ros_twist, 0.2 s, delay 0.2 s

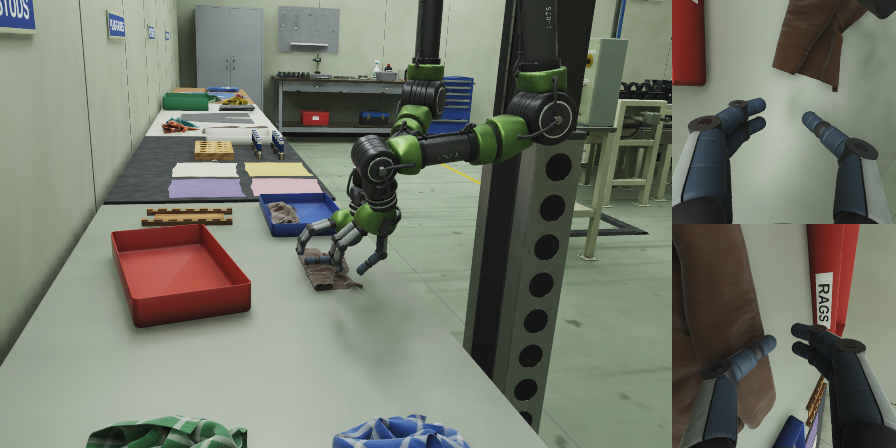R 413 2 863, 84 0 -55, 55 0 84, 16, tips 0 -17 145, 12 16 147, -12 16 147. L 352 172 896, 38 -18 -91, -91 -24 -33, 40, tips 0 29 146, 12 -28 147, -12 -28 147. Base. Camera 637 1257 1316, -22 -93 -29, -98 21 4

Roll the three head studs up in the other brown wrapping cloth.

right_twist: {linear: {x: -0.023, y: 0.000, z: -0.002}, angular: {x: 0.00, y: 0.00, z: 0.00}}
right_gripper: {position: 0.023}
right_thumb: {thumb_x: 0.000, thumb_y: 0.000, thumb_z: 0.000}
right_index: {index_x: 0.000, index_y: 0.000, index_z: 0.000}
right_middle: {middle_x: 0.000, middle_y: 0.000, middle_z: 0.000}
left_twist: {linear: {x: 0.000, y: 0.000, z: 0.000}, angular: {x: 0.00, y: 0.00, z: 0.00}}
left_gripper: {position: 0.040}
left_thumb: {thumb_x: 0.000, thumb_y: 0.000, thumb_z: 0.000}
left_index: {index_x: 0.000, index_y: 0.000, index_z: 0.000}
left_middle: {middle_x: 0.000, middle_y: 0.000, middle_z: 0.000}
cmd_vel: {linear: {x: 0.000, y: 0.000}, angular: {z: 0.00}}
